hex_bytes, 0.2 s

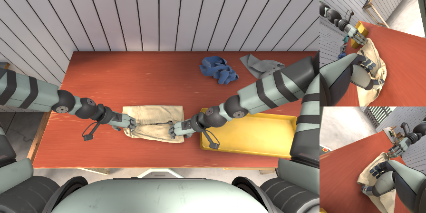R 86 633 192, 0 100 0, -100 0 0, 42, tips 13 12 104, 18 67 105, 4 66 105, -11 67 102. L -146 623 220, 1 100 0, -100 1 -3, 42, tips 13 -12 104, 17 -66 105, 3 -67 105, -11 -67 102. Base. Head 0 62. Camera 1516, 0 88 47, 100 0 0

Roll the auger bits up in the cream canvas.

8018038218008008007808008008008008008008008008008008008007F87FC8498008008007A7800800800800800800800800800800800800800800800800800
